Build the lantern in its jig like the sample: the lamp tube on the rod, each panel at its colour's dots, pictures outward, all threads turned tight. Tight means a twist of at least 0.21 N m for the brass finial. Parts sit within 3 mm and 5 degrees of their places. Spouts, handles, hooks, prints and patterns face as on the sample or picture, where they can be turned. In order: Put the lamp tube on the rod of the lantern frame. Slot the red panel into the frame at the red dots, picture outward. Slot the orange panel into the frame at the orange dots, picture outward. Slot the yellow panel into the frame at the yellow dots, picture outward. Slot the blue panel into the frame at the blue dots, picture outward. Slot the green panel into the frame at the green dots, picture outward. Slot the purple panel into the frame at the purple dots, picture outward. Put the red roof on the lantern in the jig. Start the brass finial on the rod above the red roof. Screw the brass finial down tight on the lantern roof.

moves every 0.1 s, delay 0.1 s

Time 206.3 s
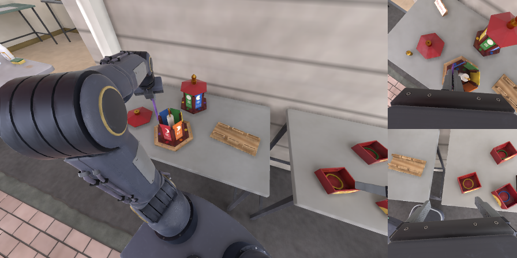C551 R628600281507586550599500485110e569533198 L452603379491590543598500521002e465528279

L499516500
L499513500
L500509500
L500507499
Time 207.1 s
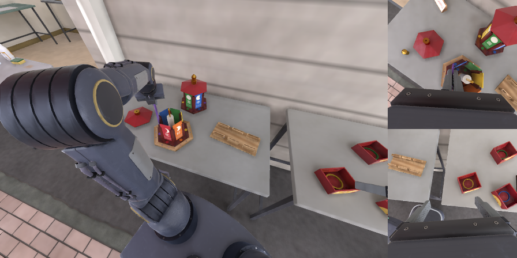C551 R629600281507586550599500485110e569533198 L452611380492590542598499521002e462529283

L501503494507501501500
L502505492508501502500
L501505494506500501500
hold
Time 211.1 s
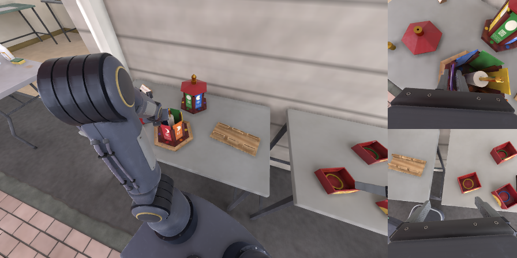C551 R628600281507586550599500485110e569533198 L453637377489584553598499521018e463530293

L500498499
L500490497
L500481495e500497480
L498474496e504496477
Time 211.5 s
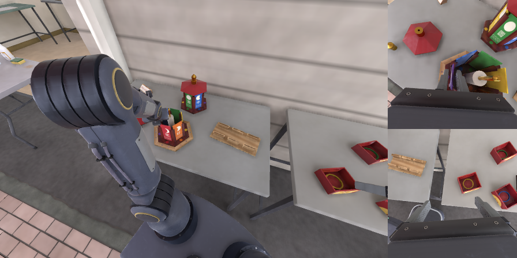C551 R629600281507586550599500485110e569533198 L453633376490584553598499521018e463529289

L491470502500499500500e506497481
L481474511501498500500e498499492
L469486521501496500500e483503510
L463500527501496501540
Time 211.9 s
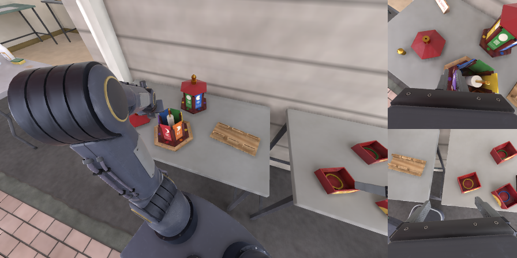C551 R628600281507586550599500485110e569533199 L446624380488584553597499523018e461529286

L463508527501496501500
L466510524501497500500
L466511524502496500500e431525514
L463514526502496501500e438530518
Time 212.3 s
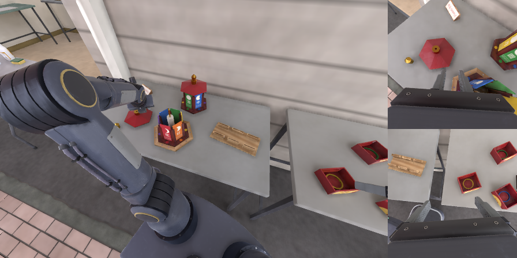C551 R628600281507586550599500485110e569533198 L433627389486583553596499528038e446533293

L464521528501496501500e452532524
L464524526501496501500
L469524523501497501500
L475521518501497501500
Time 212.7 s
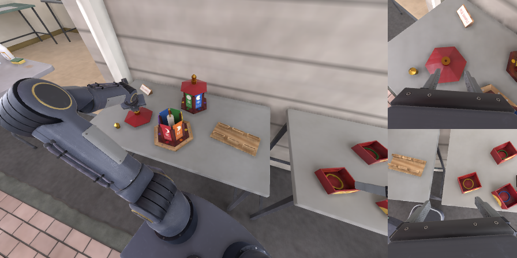C551 R629600281507586550599500485110e569533198 L418637401482583553594499533058e424546301

L482516512501498501500
L489512507501499501500
L495506502501499501500
hold
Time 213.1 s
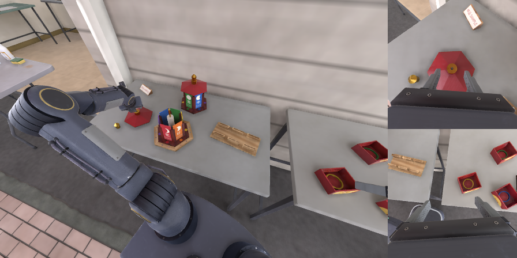C551 R629600281507586550599500485110e569533198 L411644406479582554593500536058e417554308

hold
hold
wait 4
L501498500
hold
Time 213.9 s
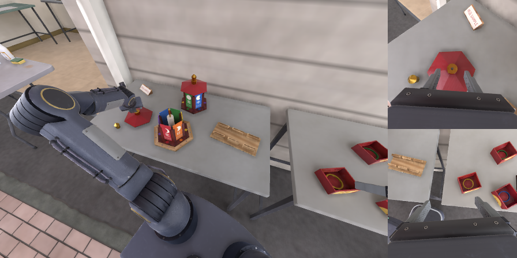C551 R629600281507586550599500485110e569533198 L411643406479582554593500536058e417554308

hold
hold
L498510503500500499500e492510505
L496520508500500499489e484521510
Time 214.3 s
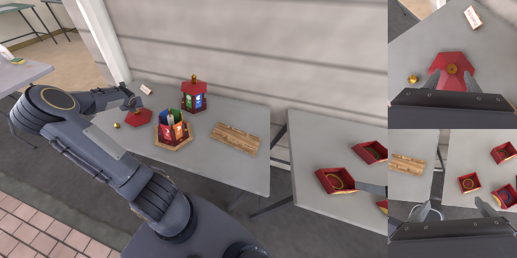C551 R629600281507586550599500485110e569533198 L411645406479582554593500536058e416556308

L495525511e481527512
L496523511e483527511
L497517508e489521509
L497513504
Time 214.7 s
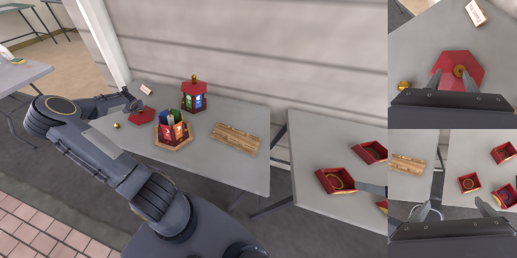C551 R629600281507586550599500485110e569533199 L410653411481581555593498535047e409565313

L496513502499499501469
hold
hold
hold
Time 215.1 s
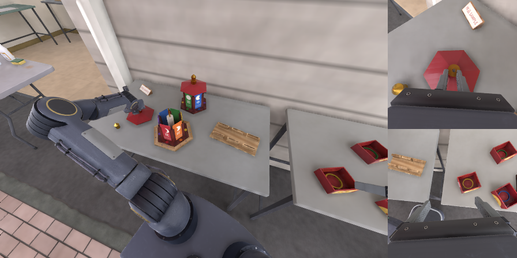C551 R628600281507586550599500485110e569533199 L410652413481580556594498535017e409566314

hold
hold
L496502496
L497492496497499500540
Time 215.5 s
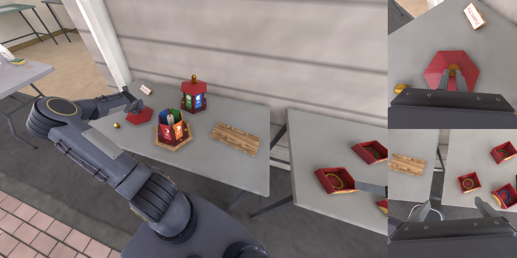C551 R628600281507586550599500485110e569533199 L410652413480580556593498536017e409566314

L500481496498499500540
L507474495499500501540
L507479493499500501540
L506486495500499500536
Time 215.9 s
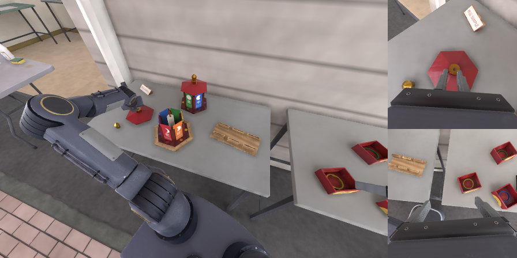C551 R629599281507586550599500485110e569533198 L411645410479582554593500536036e412561310

L503493497500499500500
hold
hold
hold
